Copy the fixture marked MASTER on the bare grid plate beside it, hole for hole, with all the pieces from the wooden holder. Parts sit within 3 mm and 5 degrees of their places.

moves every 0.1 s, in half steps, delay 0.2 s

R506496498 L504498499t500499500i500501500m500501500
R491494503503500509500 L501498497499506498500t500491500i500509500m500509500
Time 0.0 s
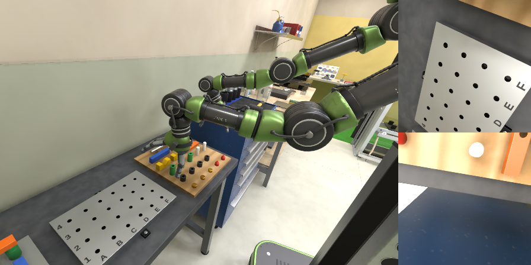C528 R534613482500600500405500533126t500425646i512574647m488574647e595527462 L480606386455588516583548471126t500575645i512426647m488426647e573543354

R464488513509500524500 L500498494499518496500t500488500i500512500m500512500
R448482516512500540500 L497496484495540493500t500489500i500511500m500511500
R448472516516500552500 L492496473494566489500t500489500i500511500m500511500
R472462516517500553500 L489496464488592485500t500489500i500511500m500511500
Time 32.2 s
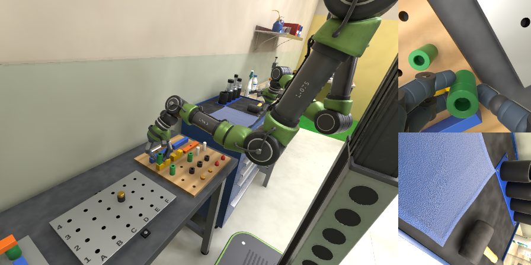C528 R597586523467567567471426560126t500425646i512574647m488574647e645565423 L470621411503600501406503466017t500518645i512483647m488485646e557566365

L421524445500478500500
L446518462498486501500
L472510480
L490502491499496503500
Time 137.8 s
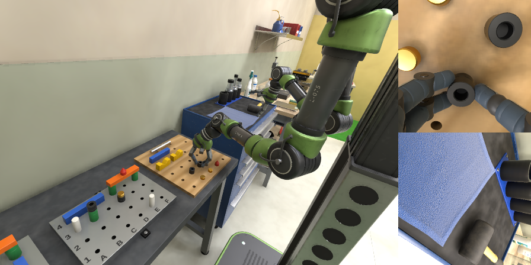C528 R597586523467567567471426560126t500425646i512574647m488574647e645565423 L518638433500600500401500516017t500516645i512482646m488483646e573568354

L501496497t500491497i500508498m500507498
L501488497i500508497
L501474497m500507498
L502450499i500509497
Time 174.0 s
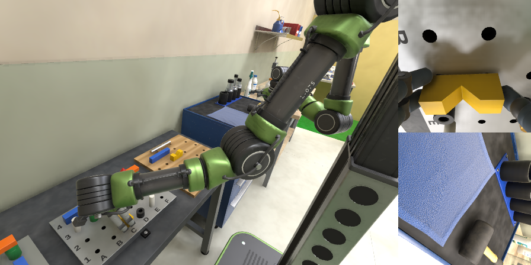C528 R597586523467567567471426560126t500425646i512574647m488574647e645565423 L455634349521594527425497567063t500540645i512461647m488457647e537560344

L502502499
hold
hold
hold
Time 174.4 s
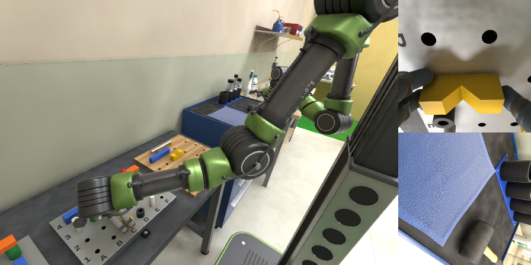C528 R597586523467567567471426560126t500425646i512574647m488574647e645565423 L455635349521594527425497567063t500540645i512461647m488457647e536560344

L502500499t500485498i500512498m500516498
Lt500495500i500504500m500506500
Lt500501500i500499500m500499500
L502500499t500502500i500497500m500498500
Lt500503500i500496500m500497500
Lt500504500i500495500m500496500
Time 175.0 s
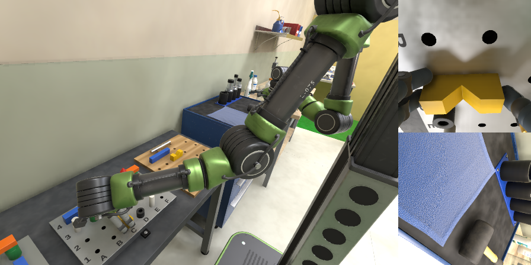C528 R597586523467567567471426560126t500425646i512574647m488574647e645565423 L455635349521594527425498567065t500541645i512461647m488456647e536560344

Lt500505500i500492500m500496500
Li500491500m500498500
Li500492500m500501500
Li500494500
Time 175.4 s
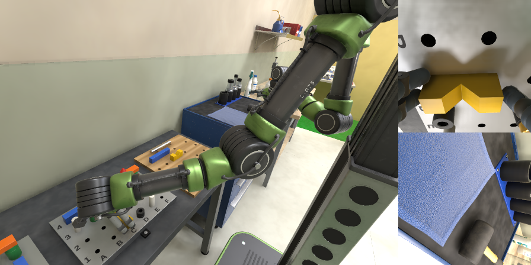C528 R597586523467567567471426560126t500425646i512574647m488574647e645565423 L454635349521594527425498567073t500545645i512458647m488452647e536560344

hold
L503492501
L503484501
L502470499i500500501
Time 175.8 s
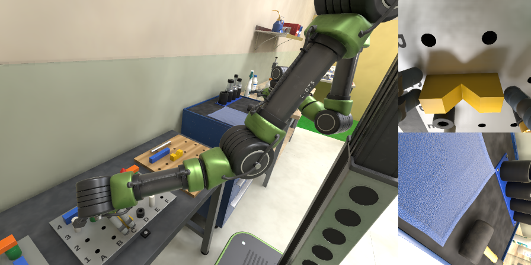C528 R597586523467567567471426560126t500425646i512574647m488574647e645565423 L455635349521594527425498567078t500547645i512452646m488453647e536560344

L502458499i500503500
L502452499
L503454501
L503468501
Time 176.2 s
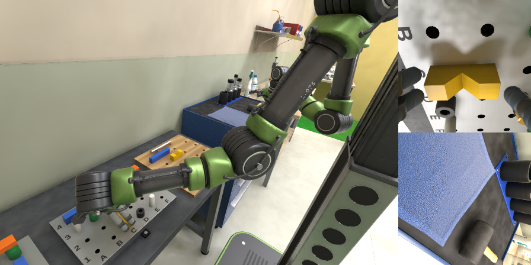C528 R597586523467567567471426560126t500425646i512574647m488574647e645565423 L455630349521594527425497567078t500547645i512452647m488453647e537560344

Li500501500
hold
hold
L506486504500510500500t500495500i500504500m500504500
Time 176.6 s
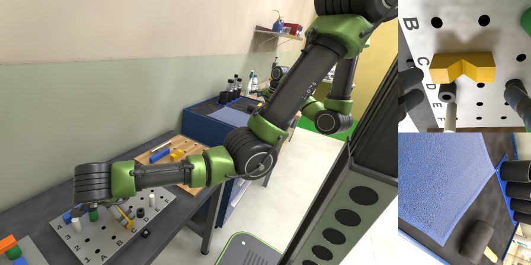C528 R597586523467567567471426560126t500425646i512574647m488574647e645565423 L455626349521594527425497567077t500547645i512453647m488453647e539561344

L510472509498520501500t500487500i500512500m500511500
L513448519499542503500i500512500m500511500
L521430529497560503500t500488500i500512500m500512500
L527428539497580503500t500488500i500512500m500512500
L531438544498592505500t500494500i500511500m500512500
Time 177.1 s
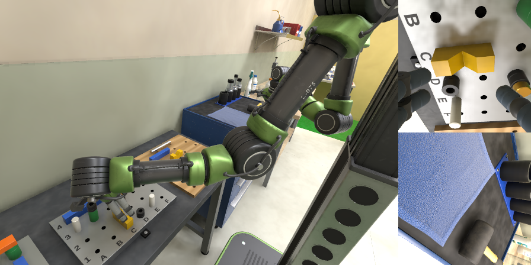C528 R597586523467567567471426560126t500425646i512574647m488574647e645565423 L456622350523594524433498574059t500537645i512462647m488461647e538561345

L530460549498598507500t500495499i500504499m500504499
L524480551497598510500t500497500i500503500m500503500
L506498557497592520500t500495499i500504499m500504499
L483508566496586529500t500489497i500509498m500510498
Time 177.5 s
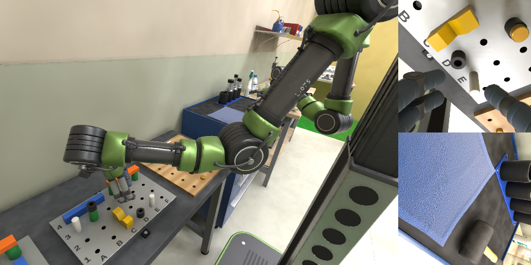C528 R597586523467567567471426560126t500425646i512574647m488574647e645565423 L461611358528596507485498599037t500527645i512474646m488473647e533559349

L472514570494582538500t500498500i500502500m500502500
L469514573494582543500t500503502i500499501
L472514571492586543500
L474510571488592545500t500503501
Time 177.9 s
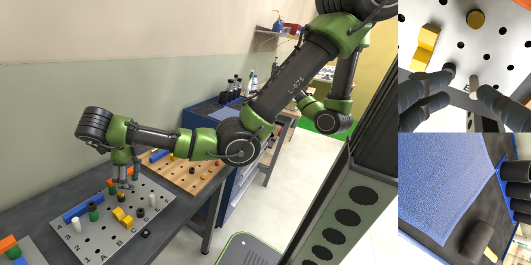C528 R597586523467567567471426560126t500425646i512574647m488574647e645565423 L459612367514599494530502595023t500520643i512479645m488479646e532558354

L480506569484600544500i500499500
L486500569479608543500
L494496566476616538500
L501490563472620535500
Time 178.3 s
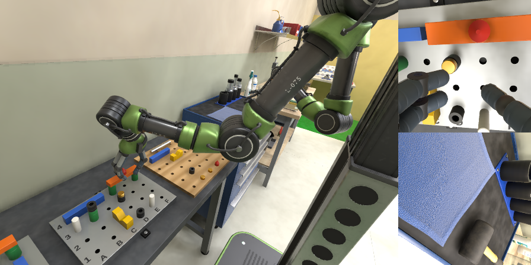C528 R597586523467567567471426560126t500425646i512574647m488574647e645565423 L453615379482598489572521566031t500525646i512477646m488476646e535560360

L515488560468626529500
L528486556461628522500
L543486550458628513500
L557486546455624505500
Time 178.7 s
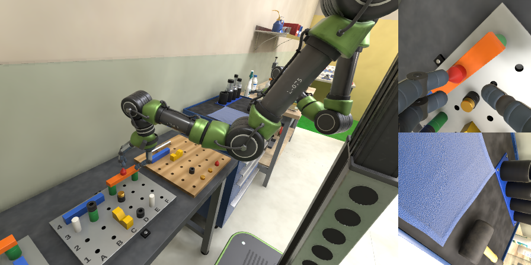C528 R597586523467567567471426560126t500425646i512574647m488574647e645565423 L452614390455589497590545501031t500525646i512476646m488476647e542562364

L572488540454618497500
L582490534454612491500
L591492529456604484500
L597494523458596479500
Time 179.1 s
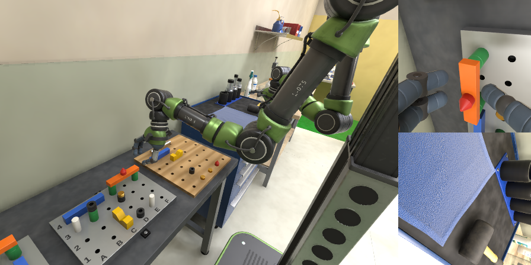C528 R597586523467567567471426560126t500425646i512574647m488574647e645565423 L462611400454588510554537425031t500525646i512476646m488476647e554565365

L602496517463590475500
L605498514467586473500
L607498508470580470500
L605498507472578470500
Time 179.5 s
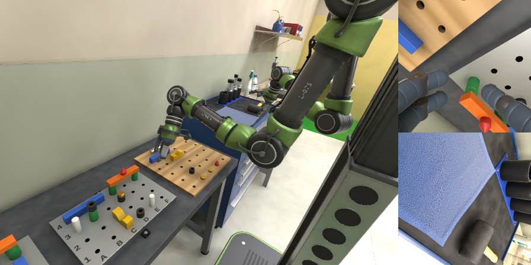C528 R597586523467567567471426560126t500425646i512574647m488574647e645565423 L477610403469595510511514402031t500525646i512476646m488476647e560566363

L589500513478582474500
L570502524485590482500
L553512534492596488500
L542524540495600491500
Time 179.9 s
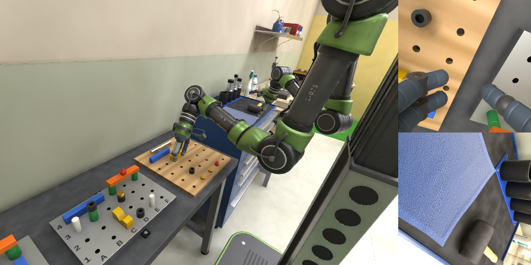C528 R597586523467567567471426560126t500425646i512574647m488574647e645565423 L496610406491600504459500409031t500525646i512476646m488476647e569567358

L536544542496602495500
L534562543497602497500
L533574539497594497500
L530572536497582499500
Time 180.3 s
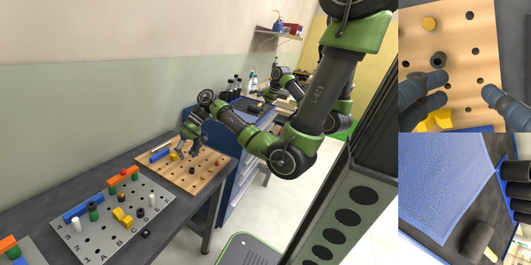C528 R597586523467567567471426560126t500425646i512574647m488574647e645565423 L503614412498600502419500442031t500525646i512476646m488476647e572568354

L524558525497562499500
L517540517500542500500
L510522509502522499500
hold
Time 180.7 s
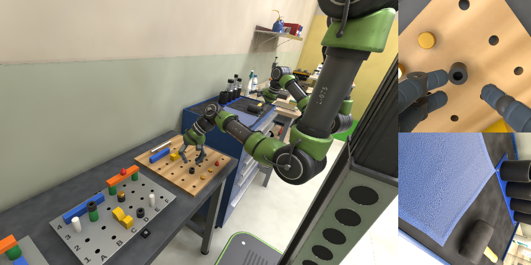C528 R597586523467567567471426560126t500425646i512574647m488574647e645565423 L508626418500600500401500489031t500525646i512476646m488476647e575567350

hold
L501500497500500500500
hold
hold
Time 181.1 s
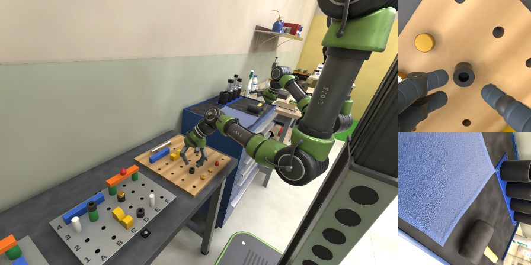C528 R597586523467567567471426560126t500425646i512574647m488574647e645565423 L509629419500600500400500499031t500525646i512476646m488476647e576567349

L502510499
L502520499
L502534499
L499538498
L501538497
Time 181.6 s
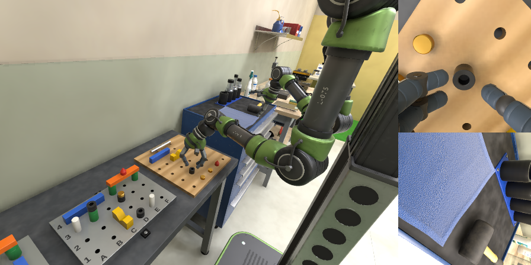C528 R597586523467567567471426560126t500425646i512574647m488574647e645565423 L509631419500600500400500499031t500525646i512476646m488476647e576567349

L501530497
L501518497
hold
hold
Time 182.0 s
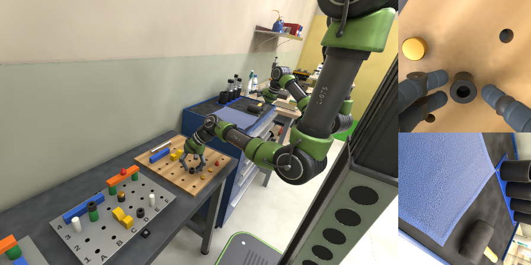C528 R597586523467567567471426560126t500425646i512574647m488574647e645565423 L509637419500600500400500499031t500525646i512476646m488476647e575567350

L502500499
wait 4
L499500498
hold
hold
hold
Lt500496500i500504500m500504500
Lt500495500i500505500m500505500
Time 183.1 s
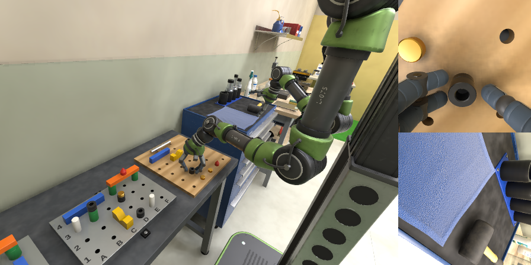C528 R597586523467567567471426560126t500425646i512574647m488574647e645565423 L508638419500600500400500499031t500525646i512476646m488476647e575568350

Lt500495500m500505500
Lt500495500i500505500m500505500
Lt500495500i500505500m500505500
Lt500495500i500505500m500505500
Lt500498499i500501499m500501499
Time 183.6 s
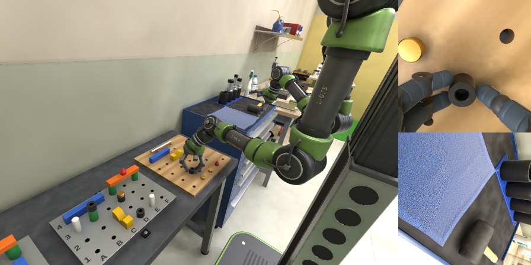C528 R597586523467567567471426560126t500425646i512574647m488574647e645565423 L508638419500600500400500499021t500519646i512481646m488481647e575568350

Lt500494497i500504498m500504498
L501500497t500490496i500507497m500507497
Lt500489496i500508497m500509497
hold
hold
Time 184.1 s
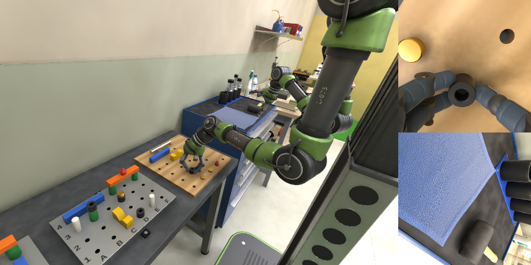C528 R597586523467567567471426560126t500425646i512574647m488574647e645565423 L508638419500600500400500499017t500517645i512483646m488483646e575568350

L502488499
L502474499
L502454499
L501444496
L493450487500496500500
